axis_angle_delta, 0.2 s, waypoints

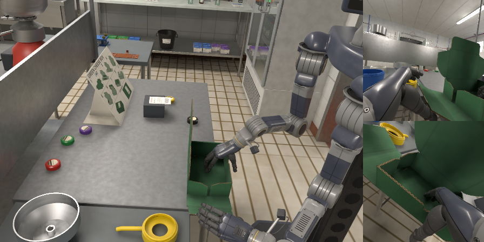R 405 1 16, 1 1 -100, 99 10 1, 96, tips 15 -12 123, 21 106 124, 4 106 125, -13 107 122, -28 103 103. L 448 282 70, 42 -78 -46, -83 -13 -54, 96, tips 14 13 123, 21 -106 124, 4 -106 125, -12 -107 122, -28 -104 102. Base. Camera 588 966 840, 0 -85 -53, -100 -3 6

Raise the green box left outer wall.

right position: -0.1 -0.1 -1.2; rotation: -0.05 0.99 0.15 3.4; thumb: 0.0 -0.1 0.1; index: 0.0 0.0 0.0; middle: 0.3 0.5 0.1; ring: 0.0 0.0 0.0; little: 0.0 0.2 0.0
left position: 1.0 -1.7 2.8; rotation: -0.26 0.86 0.45 6.7; gripper: 9.6; thumb: 0.1 0.0 0.0; index: 0.1 -0.1 0.0; middle: -0.1 0.0 0.0; ring: 0.0 0.0 0.0; little: 0.0 0.0 0.0
base: 0.0 0.0 0.0
